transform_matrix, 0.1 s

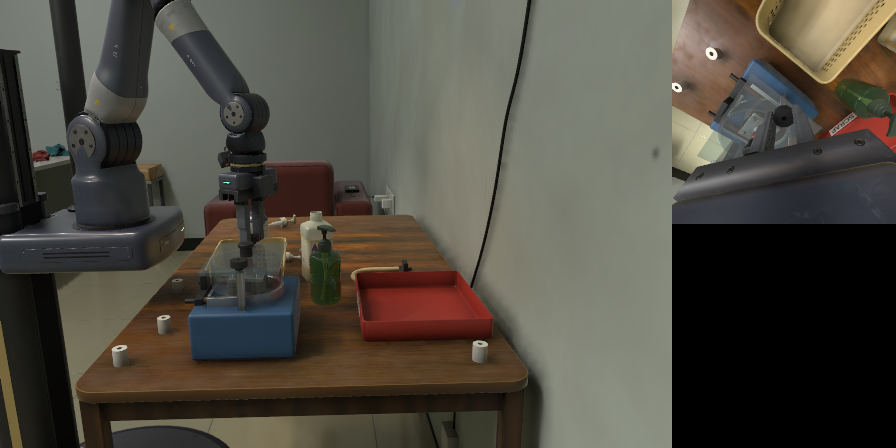R 365 -130 172, 0 0 -100, 56 83 0, 26. Base. Camera 505 -1097 414, 2 97 -23, 100 -2 -2
matrix: -0.829 0.560 -0.001 0.365 0.560 0.829 0.000 -0.130 0.001 -0.001 -1.000 0.172; gripper: 0.026
base: 0.000 0.000 0.000

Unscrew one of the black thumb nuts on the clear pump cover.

matrix: -0.829 0.560 -0.002 0.365 0.560 0.829 0.000 -0.130 0.001 -0.001 -1.000 0.175; gripper: 0.000
